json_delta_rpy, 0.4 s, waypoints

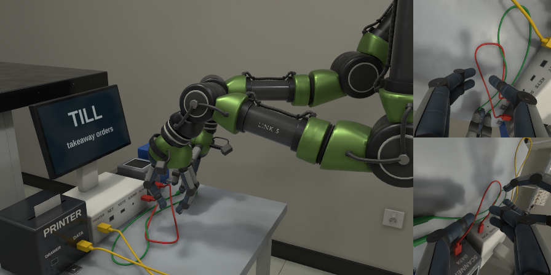R 508 232 71, -12 72 -68, -36 61 71, 25, tips 0 -22 145, 12 20 147, -12 20 147. L 458 320 73, 2 -2 -100, 90 43 1, 23, tips 0 20 145, 12 -20 147, -12 -20 146. Base. Camera -55 848 461, 59 -74 -31, -78 -62 0

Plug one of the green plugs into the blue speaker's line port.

{"right": {"position": {"x": -0.5, "y": 0.3, "z": 0.4}, "thumb": {"thumb_x": 0.0, "thumb_y": 0.7, "thumb_z": -0.1}, "index": {"index_x": 0.0, "index_y": -0.5, "index_z": 0.0}}, "left": {"position": {"x": -0.4, "y": 0.1, "z": 0.2}, "thumb": {"thumb_x": 0.0, "thumb_y": -0.1, "thumb_z": 0.0}, "index": {"index_x": 0.0, "index_y": -0.3, "index_z": 0.0}, "middle": {"middle_x": 0.0, "middle_y": 0.2, "middle_z": 0.1}}, "base": {"forward": -14.6, "left": -23.1, "turn_left": -12.3}}
